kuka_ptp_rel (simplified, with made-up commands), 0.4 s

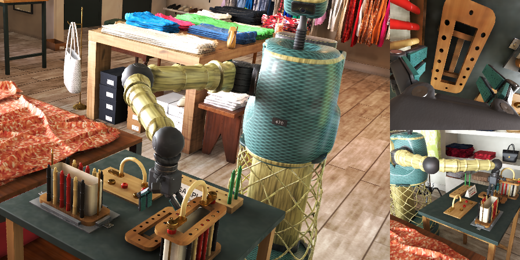R joints 96 33 81 75 96 85 54, 904 -181 58, 0 0 -100, -21 -98 0, 112. Torso joints 540. Base. Camera 2037 277 801, -88 -30 -36, -36 93 10

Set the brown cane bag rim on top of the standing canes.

PTP_REL {A1 -0.94, A2 -0.03, A3 -0.56, A4 -0.05, A5 -0.45, A6 -1.25, A7 -0.03}
